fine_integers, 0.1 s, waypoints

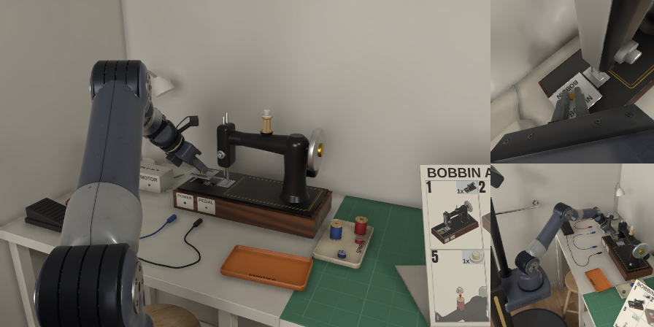R 757 122 106, 56 -39 -73, -58 -82 0, 13. Base. Camera -311 -305 561, 90 25 -36, 26 -96 0
75714,12157,10555,26076,-8330,10241,1256,0,0,0

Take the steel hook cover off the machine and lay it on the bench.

69040,17585,10555,26247,-8569,10402,0,-2,63,-1
